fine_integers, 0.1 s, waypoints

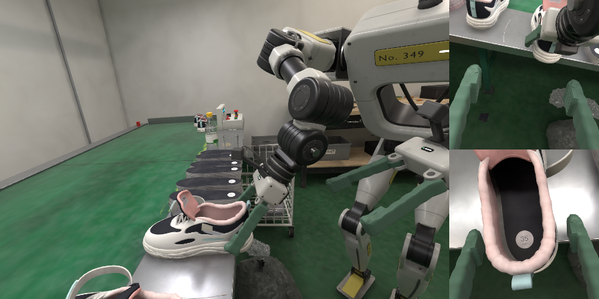R 763 -165 36, 46 -39 -80, -65 -76 0, 108. L 648 32 142, 65 -58 -50, -67 -75 0, 108. Camera 1009 148 363, -58 -75 -32, -77 63 -8
76260,-16524,3649,26136,-9681,8748,10798,64789,3201,14230,22883,-8760,13223,10837

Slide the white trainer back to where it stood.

76252,-16519,3656,26144,-9686,8748,6798,64781,3232,14179,22851,-8782,13160,10837
